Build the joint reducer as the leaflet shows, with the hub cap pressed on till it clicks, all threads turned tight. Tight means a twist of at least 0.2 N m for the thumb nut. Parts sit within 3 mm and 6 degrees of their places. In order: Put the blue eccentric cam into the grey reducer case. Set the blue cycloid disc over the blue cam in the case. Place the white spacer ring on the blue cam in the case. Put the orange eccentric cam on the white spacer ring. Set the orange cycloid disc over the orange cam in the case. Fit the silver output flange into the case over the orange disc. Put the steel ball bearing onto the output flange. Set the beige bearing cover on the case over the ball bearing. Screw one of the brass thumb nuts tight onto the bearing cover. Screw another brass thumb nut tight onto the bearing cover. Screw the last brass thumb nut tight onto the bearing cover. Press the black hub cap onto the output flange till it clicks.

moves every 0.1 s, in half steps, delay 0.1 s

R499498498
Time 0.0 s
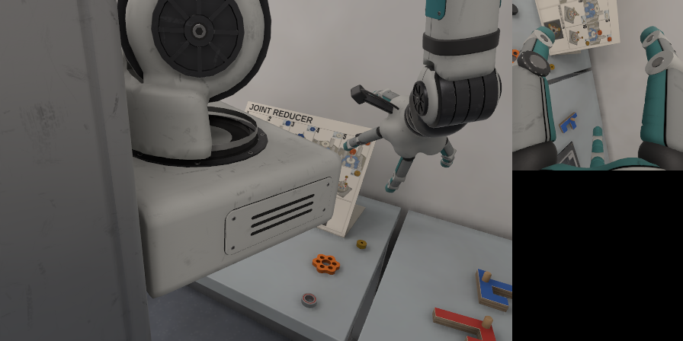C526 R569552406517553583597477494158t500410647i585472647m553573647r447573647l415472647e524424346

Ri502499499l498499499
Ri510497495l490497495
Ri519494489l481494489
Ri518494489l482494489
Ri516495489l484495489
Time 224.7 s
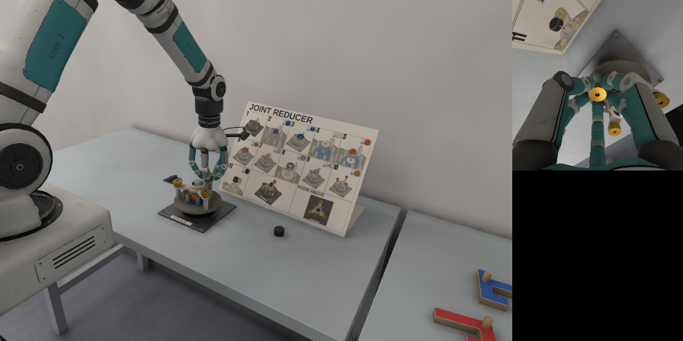C526 R474615486501600500431500428024t500480647i519494647m512516647r489516647l481494647e434485420

Rt500506497i492502496m495494496r505493496l509503495
R500498497500508500500t500510495i485504492m491489492r509487492l515505491
R500498497500528500500t500513493i482505489m490486490r511485489l519506489
R500498497500552500500r510485490
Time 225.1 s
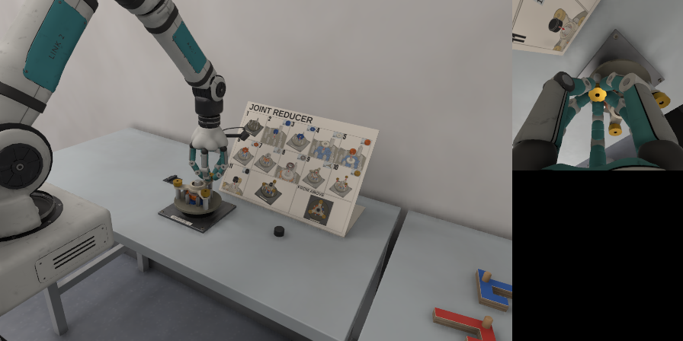C526 R474615486501600500424500435020t500482646i517494646m510514646r491515646l483495646e434485420

R500498497500580500500i483505490l517506490
R500496497500598500500
R500496497500604500500m490488491
R500498497500604500500
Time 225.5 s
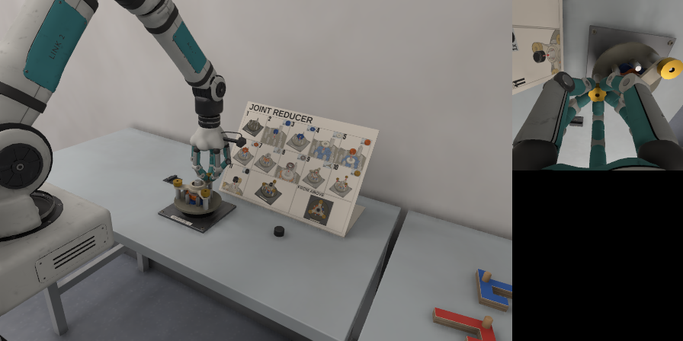C526 R474615486501600500400501507020t500482646i517495646m511514646r491515646l483495646e434485420

R500496497500604500500
R500496497500604500500
R500496497500604500500
R500496497500604500500r508485490
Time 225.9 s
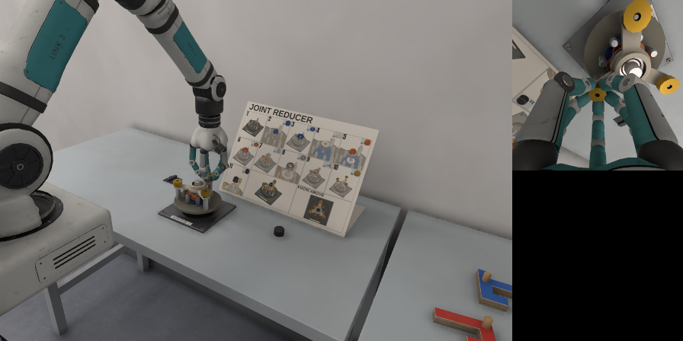C526 R474615486500600499427501569020t500482646i517495646m510514646r491515646l483495646e434485420

R499496496501606502500
R499496496501606502500
R499496496500604500500
R499496496500604500500i483504491r508484490l518505490
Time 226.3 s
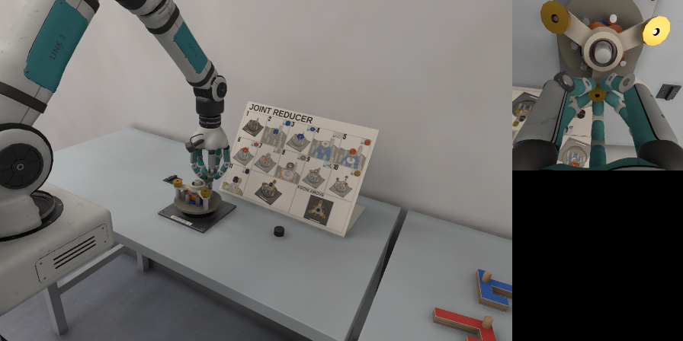C526 R474615486500600500499500600020t500482646i517495646m510514646r490515646l483495646e434485420

R499496496500604500500
R500496497500604500500
R499496496500604500500
R499496496500606500500
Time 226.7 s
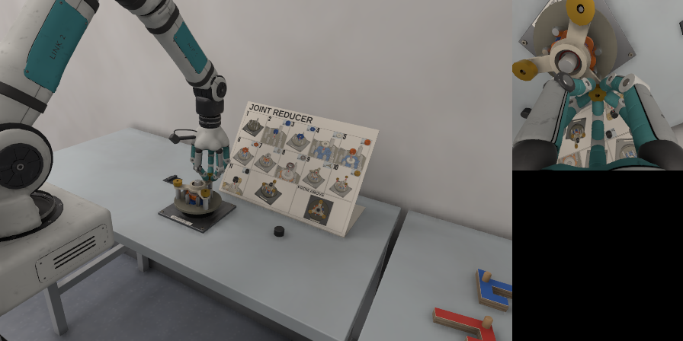C526 R474615486500600500577500564020t500482646i517495646m510514646r490515646l483495646e434485420

R499496496500606500500
R499496496500604500500
R499496496501604502500
R497496497501604502500i482503490
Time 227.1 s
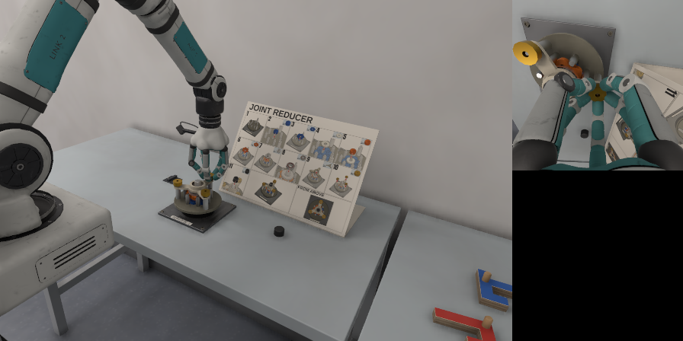C526 R474615486500600500600500500020t500482646i517495646m510514646r490515646l483495646e434485420

R497496497500604500500
R499496498500604500500
R499496498500606500500
R499496498500606500500
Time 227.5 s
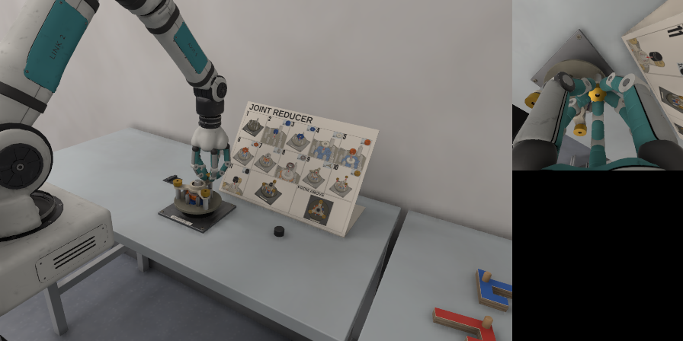C526 R474615486500600500562500422020t500482646i517495646m510514646r490515646l483495646e434485420

R499496498500604500500
R499496498500604500500
R499496498500602500500t500509495i486502492m493490494r507487492l514505492
R500496497500586500500t500504498i494501497m497496498r503495497l506502497
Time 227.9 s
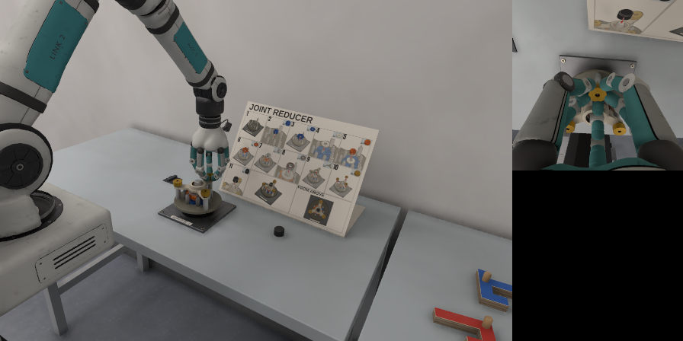C526 R474615486500600500491500400020t500482646i517494646m511514646r490515646l483495646e434485420

R500496497502564499500t500499500i501500500m500501500r499500500l499500500
R500494497502534499500r499500500
R499494498500506500500m500501500r499500500
R500492497500478500500t500500499i500500499r499501499l500500499
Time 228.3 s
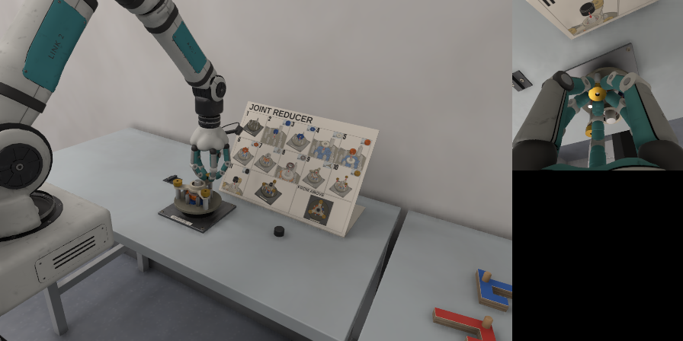C526 R474615486500600500470500405024t500480646i520494647m512516646r489516647l481494647e434485420

R500490497500454500500t500498499i502499499m501502499r498502499l498499499
R500490497500428500500t500496499i504499499m503504499r498503499l496498499
R502494499500408500500t500496500i504499500m502503500
R502498499500400500500t500498501m502503501r498503501l496499501
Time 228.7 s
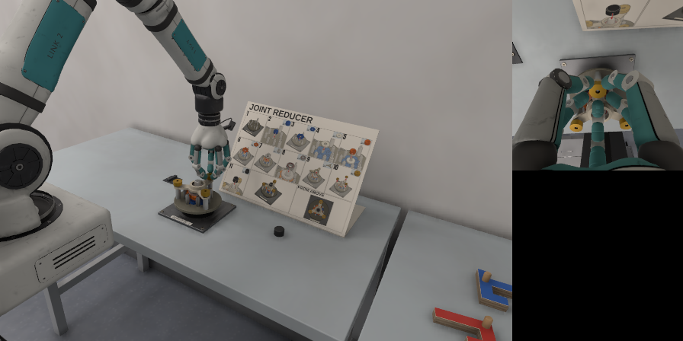C526 R474613486500600500521500402030t500476645i522493646m513518646r487518645l479493646e434484419

R500500497500398500500t500499501
R500498497500398500500
R500498497500398500500
R502498499500398500500
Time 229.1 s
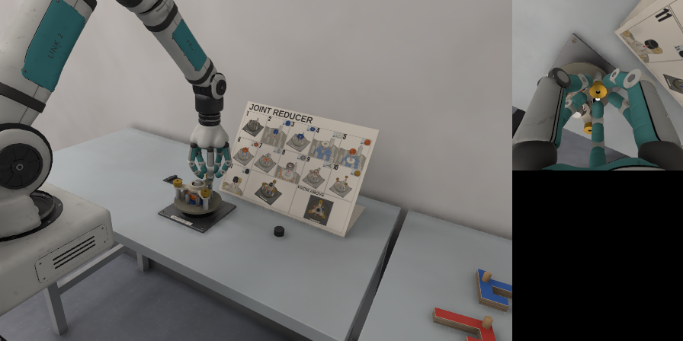C526 R474614485500600500588500453033t500476646i524493646m514520646r486520646l476493647e434484419

R500498497500400500500r499500500
R500498497500400500500
R500498497500398500500
R500498500500398500500
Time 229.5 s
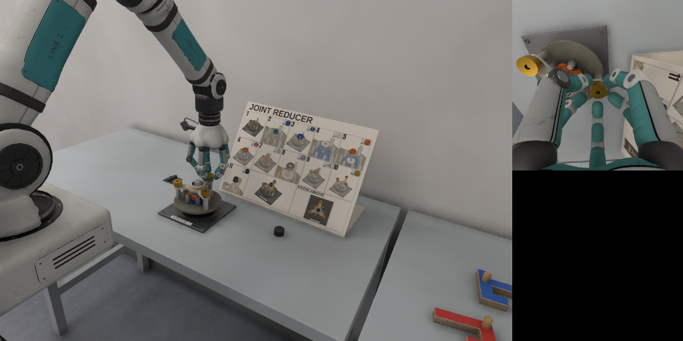C526 R474613485500600500598500518033t500475646i524493646m514520646r485520646l476493647e434484419

R500498500500398500500
R500498497500398500500
R500498497498398501500
R500498497498398501500
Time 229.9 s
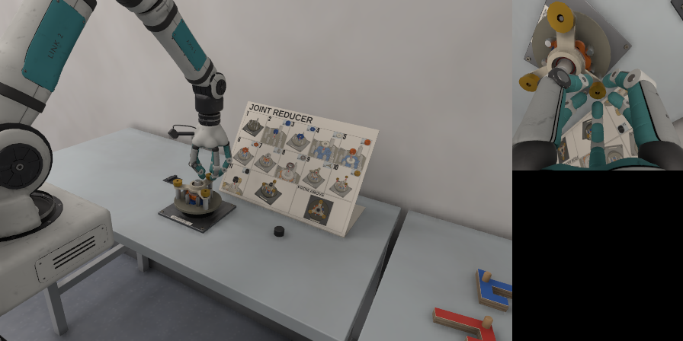C526 R474613486500600499549500587033t500475646i524493646m514520646r485520646l476493647e434484419

R500500497500398500500
R500500497500400500500
R500498497500400500500
R500498497500398500500
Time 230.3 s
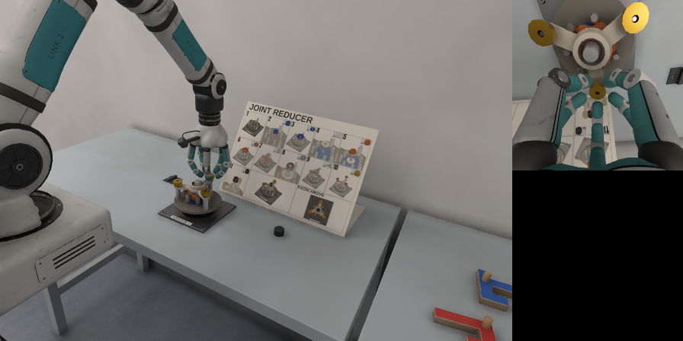C526 R474614486500600499475501597033t500475646i524493646m514520646r485520646l476493647e434485419

R500498497500398500500
R500498497500398500500
R500502497500398500500
R500506497500400500500t500501500m500499500l501500500
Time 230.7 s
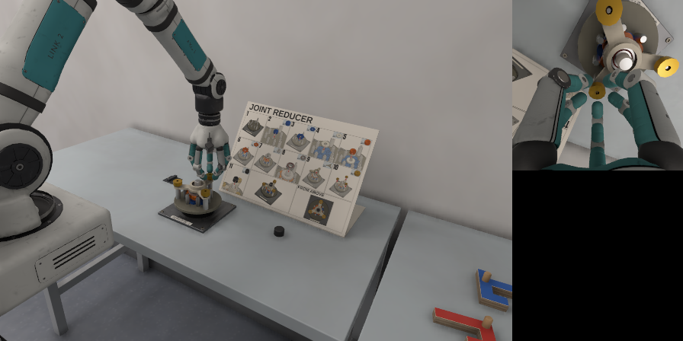C526 R474614486500600500420501559033t500475646i524493646m514520646r485520646l476493647e434485419

R502506499500414500500t500504500i496501500m498497500r503497500l505501500
R502502499500434500500t500505500i493502500m497496500r505494500
R500500497500462500500t500505500i491502500m497496500r503497500l505501500
R500500497500486500500t500505500i495501500m497496500r503496500l505502500
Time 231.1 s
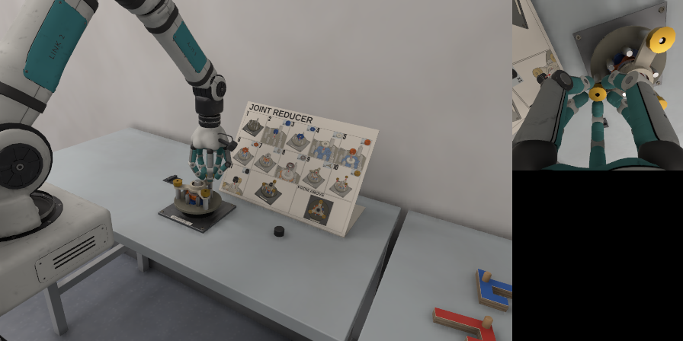C526 R474615486500600499401501513024t500480646i519494647m512516647r488516647l480494647e434485420

Rt500505500i500499500m497496500l505502500
Rt500503498i494502497m497495497r504495497l506502497
R499500498501502502500t500508495i486504492m492489492r508489492l513504492
R499500496501518502500t500514491i478507486m487483486r513482486l520507486
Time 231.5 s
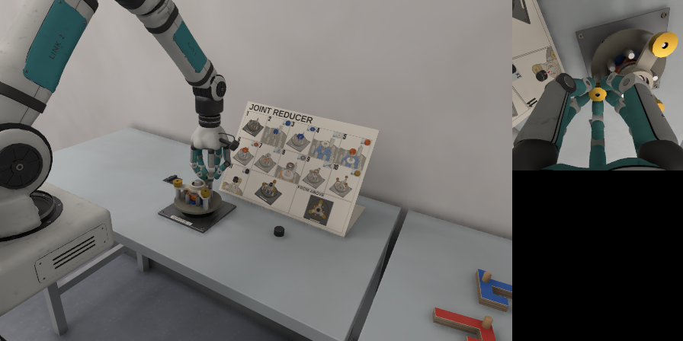C526 R474615486500600500401500512021t500481646i518494647m511515646r490515646l482494647e434485420

R500498497500542500500m488484488r512484488
R500496497500568500500i480508487m488484488r511483488l520507487
R500496497500590500500
R500496497500600500500t500515491i478510485m487482486r512481486l522508485
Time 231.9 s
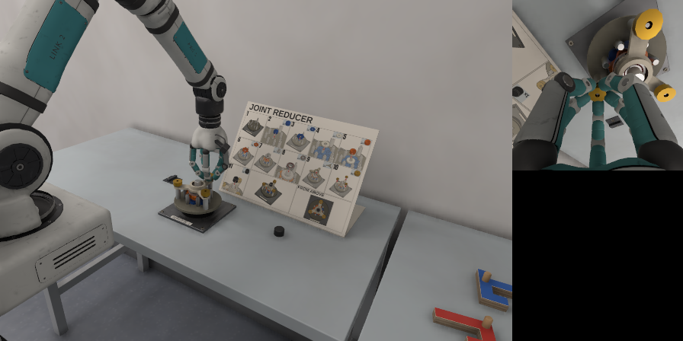C526 R474615486500600500418500557019t500482646i516494646m510514646r490515646l483494646e434485420

R500496497500602500500t500517489i476510483m485480483r514478483l525509483
R500496497500602500500t500519487i473511479m483477480r516476480l528510479
R500496497500602500500t500519488i473511480
R500496497500604500500
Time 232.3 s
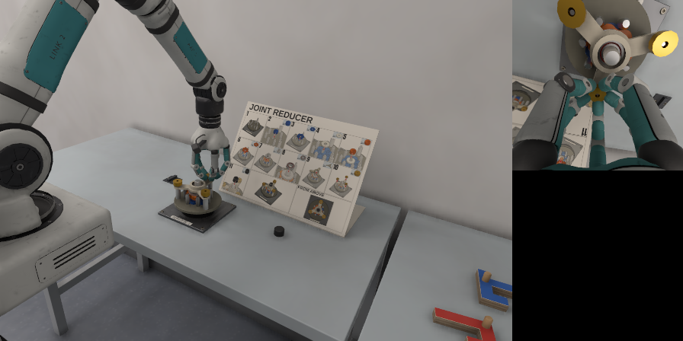C526 R474615486500600499491501600019t500483645i516494645m510514646r490515646l483494646e434485420

R500496497500604500500r515475480l527509480
R500496497500602500500
R500496497500602500500
R500496497500602500500
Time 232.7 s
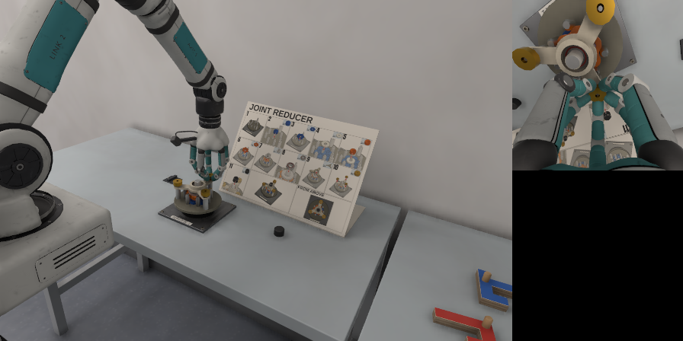C526 R474615486500600500556500583019t500483645i516494645m510514646r490515646l483494646e434485420

R500496497500604500500
R500496497500604500500i474512480m484476480l527510480
R500496497500602500500
R500496497500600500500
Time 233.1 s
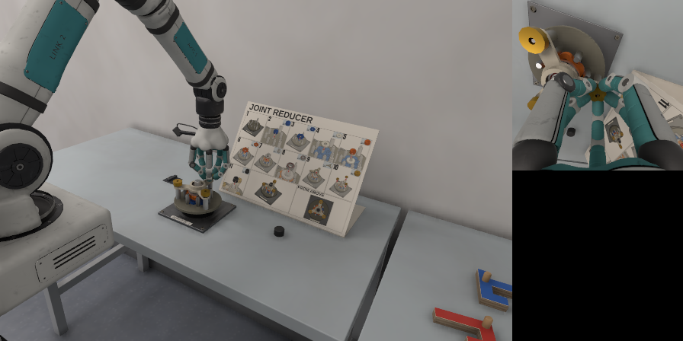C526 R474615486500600500598500519019t500483645i516494645m510514646r490515646l483494646e434485420

R500496497502590499500
R499496496502578499500t500515491i477511484m486479484r513478484l523509484
R499494496500574500500t500512494i482511488m489483488r510481488l519507488
R500496497501574502500t500513492i480512486m487482486r509479486l521506486
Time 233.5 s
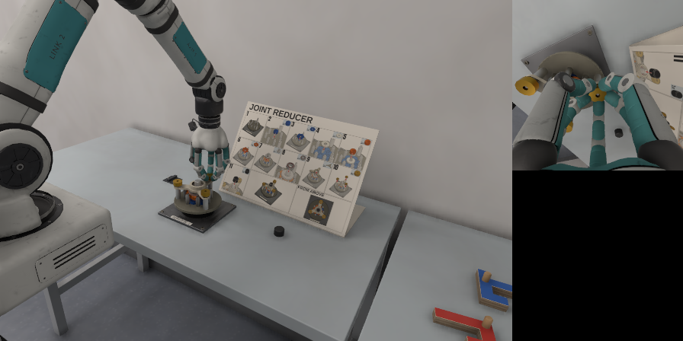C526 R474615486500600500588500452020t500483646i517494646m513512646r492516646l483497646e434485420

R500496497501574502500t500516491i477513483m483481484r509476484l524505485
R500496497500574500500t500518488i474513480m480480481r510473481l527504482
R500496497500574500500t500519488i473514479m479480480r510472480l528503481
R499496496500568500500m478482481r508471481l529501481
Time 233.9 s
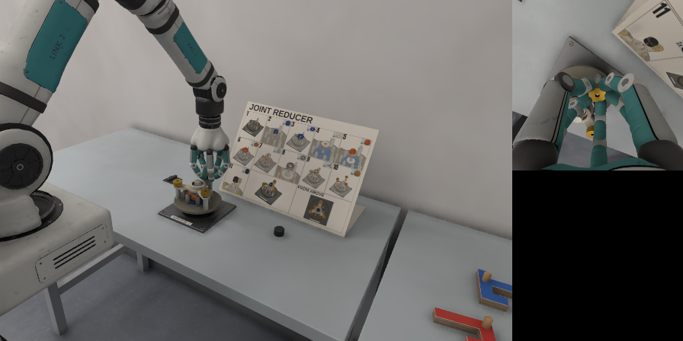C526 R474615486500600500555500417019t500483645i515492645m514509645r495517645l482500645e434485420

R499494496500544500500i476517480m477485482r507470480l530497481
R499494496500518500500i477519480m475487482r506470480l530494481
R499494496500506500500i477520480m474487482l530493481
Rt501519488i477521480m473488482r505470480l530492481
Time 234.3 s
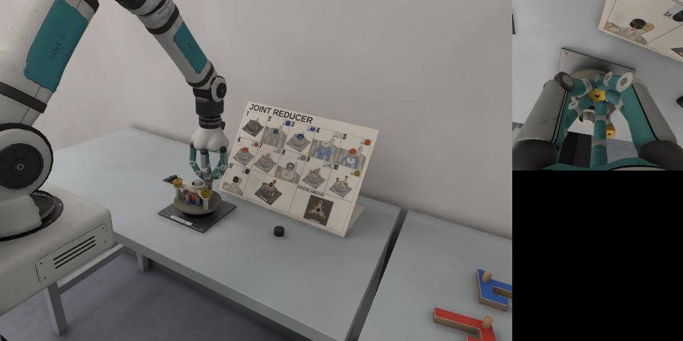C526 R474615486500600500537500407019t500483645i515491645m515508645r494516645l483500645e434485420

Rt501519488l531491481
Rt501519488i477521480m472488482r506470480l531491480
R500498497500500500500
Rt501520488i477521480m472489482l532491480
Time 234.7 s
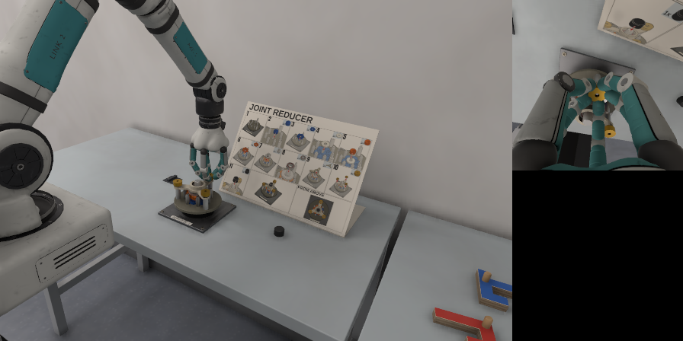C526 R474615486500600500538500407018t500482645i515494645m513510645r490514645l482497646e434485420

hold
hold
Rt501516490i479512484m479488485r512480485l527500483
Rt500506497i492506495m492495496r505492495l511500495
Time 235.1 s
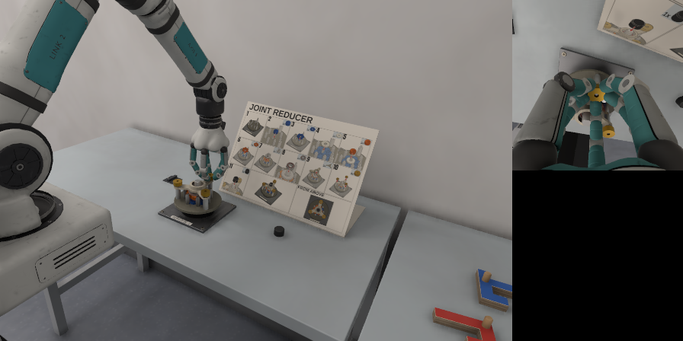C526 R475615486500600501538500407019t500483645i515497645m510512645r486514646l491484643e435485420

Rt500499500i501499500m501499500r502500500l497505501
Rt500498500i502499501m502499500r502500499l491507503
Rt500498500i502499500m501500499r501499499l492506502
Rt500499500r500499499l495504501
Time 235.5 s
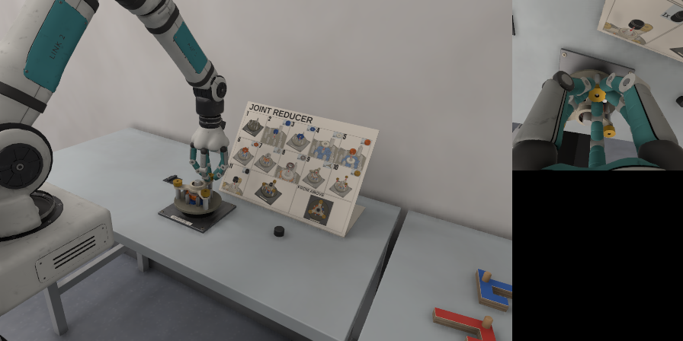C526 R474615486500600500537500407023t500480646i518494646m514512646r488515646l483489646e434485420

Rt500498500i502500499m500502499r499501499l495503500
Rt500496500i503500500m501503500r497502500l494504500
Ri503500500m501503500l496502500
Rt500499500r499502500
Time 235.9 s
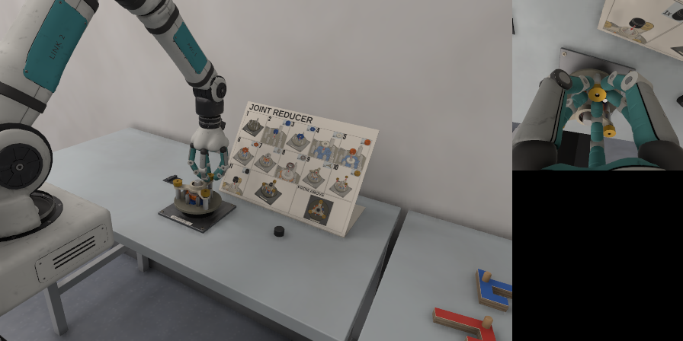C526 R474615486500600500537500407028t500477646i521494646m515515645r486517646l477493646e434485420

Rt500499500i502499500m500503500r500502500
R499492498i502499501m500504501r500502501
R499482498t500498501i503498501m501505501r499503501l498499500
R500472497500502500500t500497501i503498501m501504501r498503501
R508464494503502497500l498499500
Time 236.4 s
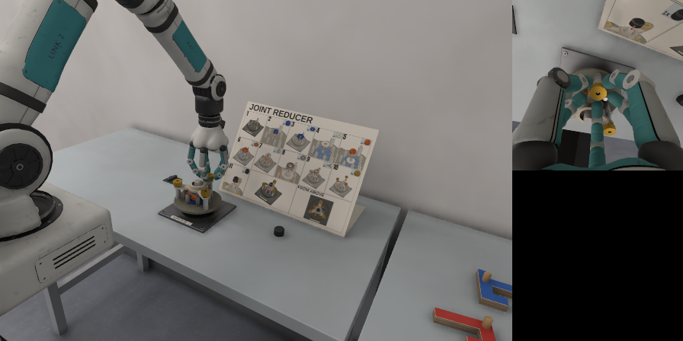C526 R474613486500600500537500407033t500475646i523493646m515519646r485519646l476492646e433484418

R533468480515508490500i502499500m500502500r499502500
R560478465529516481500
R571488456538520473500
R569496452541520471500
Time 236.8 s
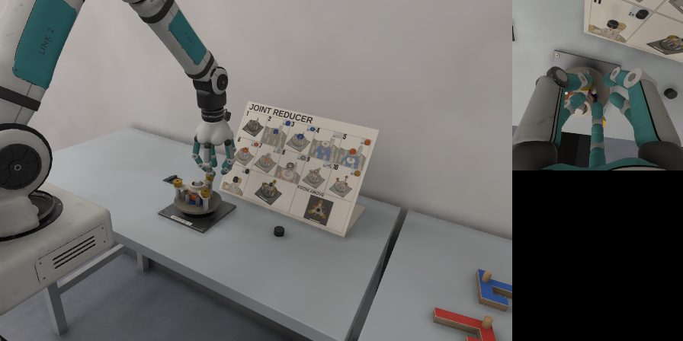C526 R483608481511598515530511405038t500473647i525492647m515521646r484522646l475492646e432478408

R577500443533522475500
R590500433522526479500
R596502425509528489500
R593504422500528503500
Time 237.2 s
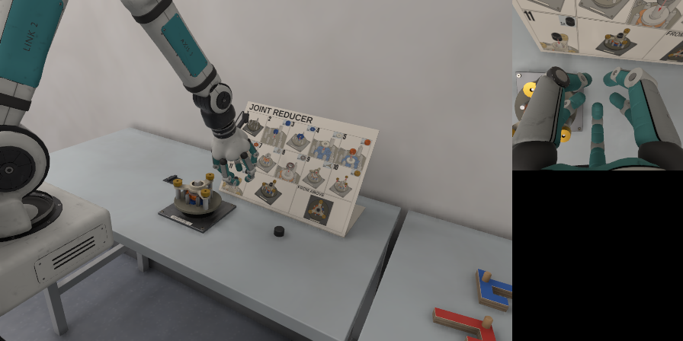C526 R504607467532590530513528405038t500473647i526492647m515522646r484522646l475491646e434476401

R583512425485526520500
R570520434473522533500
R557536447468518540500
R545550457469514541500
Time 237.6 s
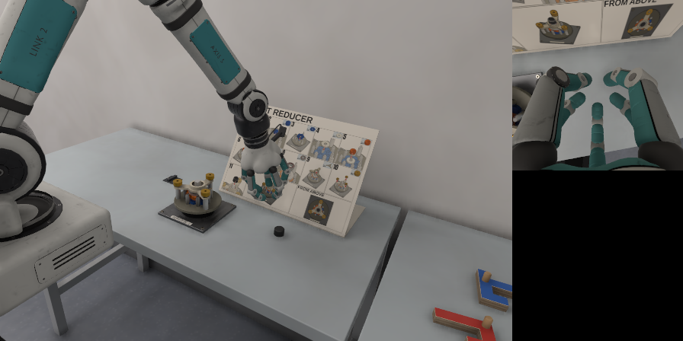C526 R520613452515598511492512401038t500473647i526492647m515522646r484522646l475491646e448483403

R527552473479510531500
R511542485489506515500
R500524494
R497506497498500501500
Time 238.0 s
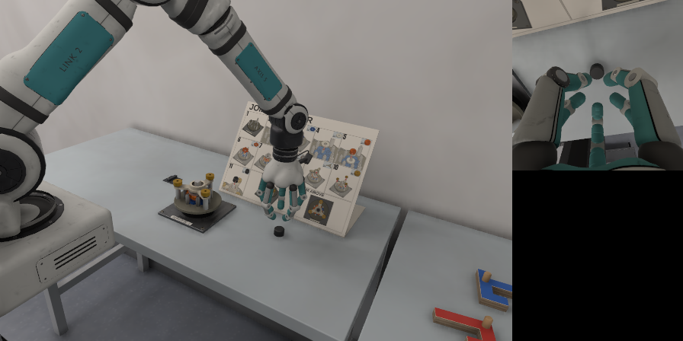C526 R523622448500600500486500401038t500473647i526492647m515522646r484522646l475491646e458492407

hold
hold
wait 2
R497500500
hold
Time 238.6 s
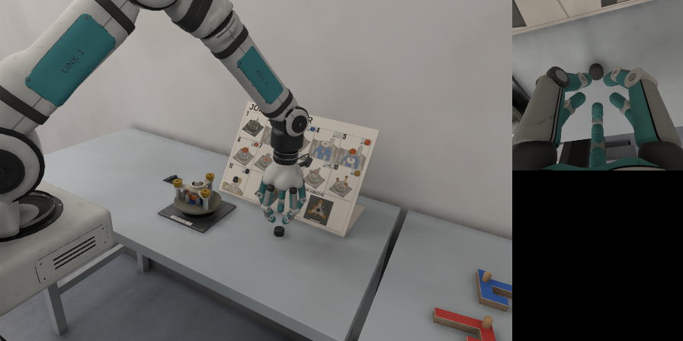C526 R523622448500600500486500401038t500473647i526492647m515522646r484522646l475491646e458492407

R497498500
hold
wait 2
R501512502
R504526505
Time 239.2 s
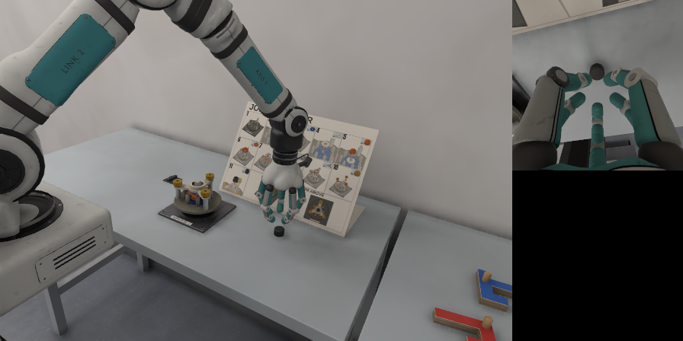C526 R523623449500600500486500401038t500473647i526492647m515522646r484522646l475491646e459493408

R505536506502498499500
R504540505
R501534502
R500524500
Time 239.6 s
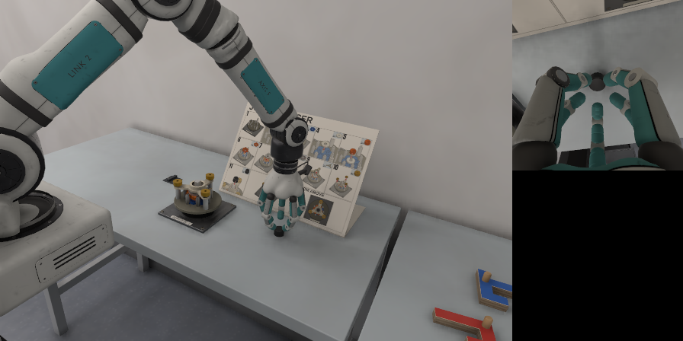C526 R524631450500600500487500401038t500473647i526492647m515522646r484522646l475491646e463497411

R500518500
R499516498
R499510498
hold
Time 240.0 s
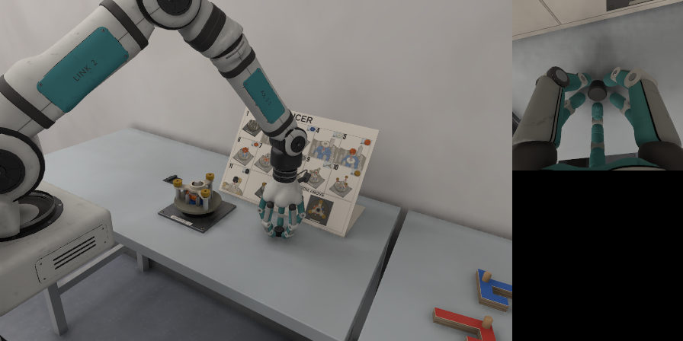C526 R524635450500600500487500401038t500473647i526492647m515522646r484522646l475491646e464499411

hold
Rt500502500i499501500m500499500r501499500l501501500
Rt500505500i495502500m498497500r503496500l504502500
Rt500505500
Rt500505500i495501500m498497500r503496500l504501500
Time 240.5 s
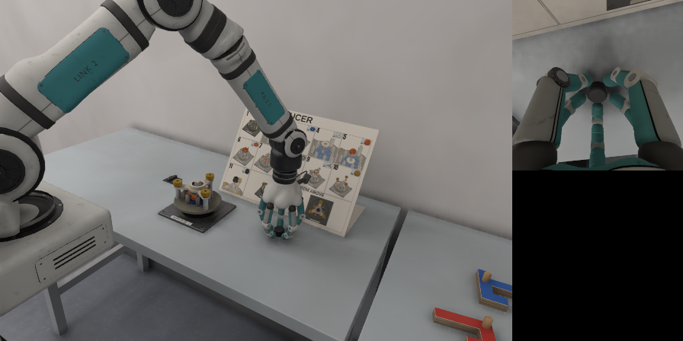C526 R524635450500600500487500401033t500476647i524493647m515520646r485520647l477493646e464499411

Rt500504500i495501500m497496500r503496500l504501500
Rl504501500
Rt500503498i496502498m498497498r503496498l504501498
Rt500509495i489504493m494491494r507490493l511503494
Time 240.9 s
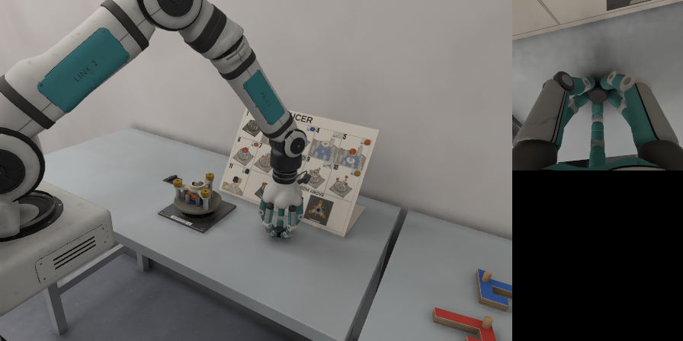C526 R524635450501600500487500401026t500480647i519494647m512517647r487517647l480494647e464499411

R500496500t500512493i484506490m491487491r511486490l515505491
R500490500i484505491
R499482498t500514493i481506489m489485490r512484489l517506490
R499470498t500515492i479507487m488484488r513482487l518506489
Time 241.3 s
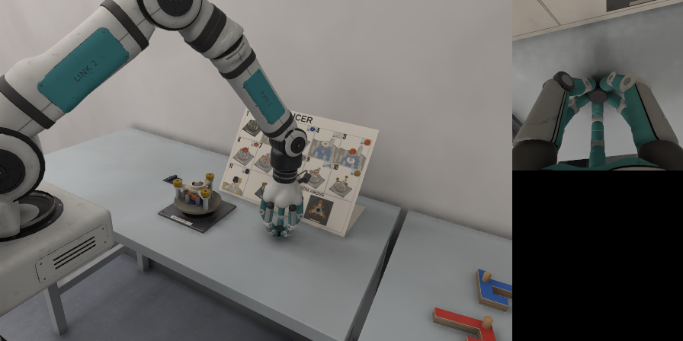C526 R524634450500600500487500401023t500482646i518494646m512516645r489516646l482494645e463498411

R499460498m487483487r513481486l519506488
R497460500
R499468498m488483488l519507488
R499482498
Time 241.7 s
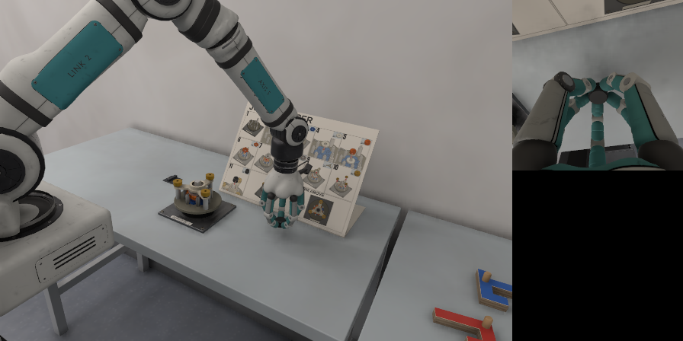C526 R524626450501600501487501401022t500482646i518494646m511516645r488516646l483494645e460494409

hold
hold
R497480500502500499500
R491458502506498492500
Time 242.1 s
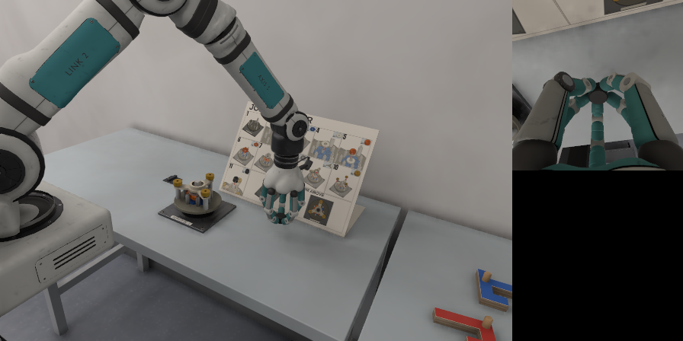C526 R524624450501600501487501401022t500482646i518494646m512516645r488516646l483494645e459493408

R478442511515496477500
R461434519524492464500
R444440529529488457500
R427454538529484460500
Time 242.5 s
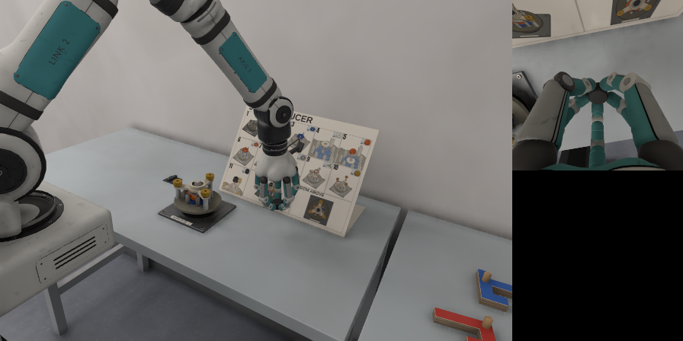C526 R519612454520597515494516402022t500482646i518494646m512516645r488516646l483494645e443480401

R409470547521478475500l518507489
R396480553508474491500
R391490550495474504500
R391496544484474516500
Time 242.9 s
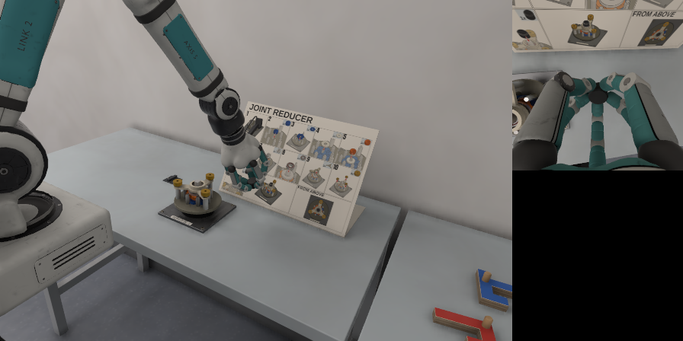C526 R495606466529591530515526405022t500482646i518494646m512516645r488516646l483494645e429474398

R403498534471476527500
R417496528463480534500
R423500523462482532500
R426504518467482525500
